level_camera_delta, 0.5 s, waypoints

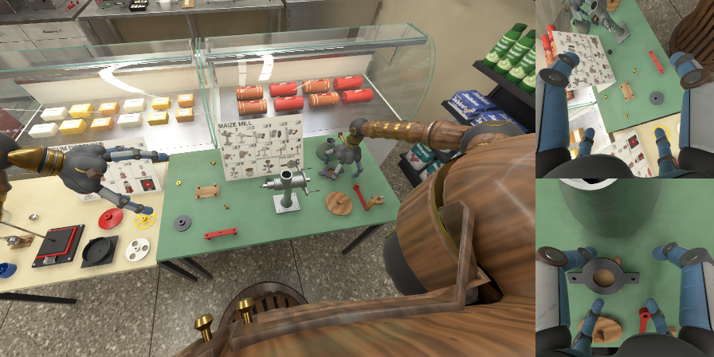R 385 868 658, 0 100 -1, 82 0 -58, 134, tips 0 -77 179, 77 0 179, 0 77 179, -77 0 179. L -381 512 348, 55 78 30, 40 7 -91, 195, tips 0 110 179, 110 0 179, 0 -110 179, -110 0 179. Base. Camera 901, 0 83 56, 100 0 0

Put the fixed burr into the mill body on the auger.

R500513501500500500488t500507500i494500500m500494500r506500500 L500500500500500500500 B500500500
